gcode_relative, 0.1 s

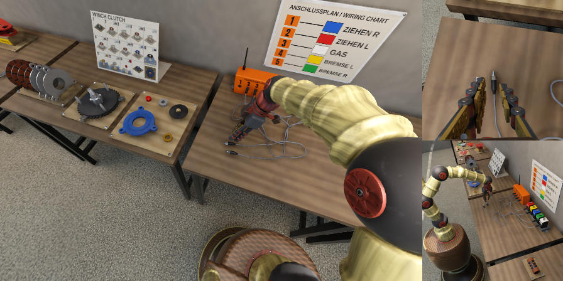R 471 282 96, -9 34 -94, 97 25 0, 25. Base. Camera 38 219 735, 48 20 -85, 38 -93 0

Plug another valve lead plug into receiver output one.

G91 G1 X0.5 Y0.3 Z-7.6
